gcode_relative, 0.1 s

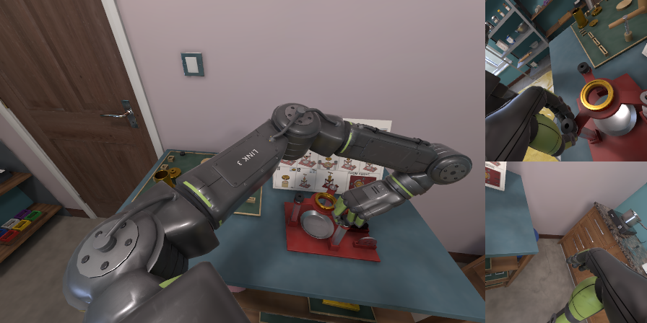R 423 -296 251, 0 0 -100, 100 0 0, 96, tips 15 -12 123, 21 106 124, 4 106 125, -13 107 122, -28 104 102. L 475 115 153, -1 0 -100, 80 -60 0, 18, tips 15 -29 124, 24 -61 125, 6 -63 125, -10 -43 56, -22 -42 51. Base. Head 51 38. Camera 77 64 574, 50 61 -62, 77 -63 0

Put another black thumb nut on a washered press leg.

T2 G91 G1 X0.0 Y0.0 Z0.0 A0.0 B0.0 C0.0 S18.5
T2 M100 (thumb) 0.0 5.1 0.0
T2 M100 (index) 0.0 -3.0 0.0
T2 M100 (middle) 0.0 -2.1 0.0
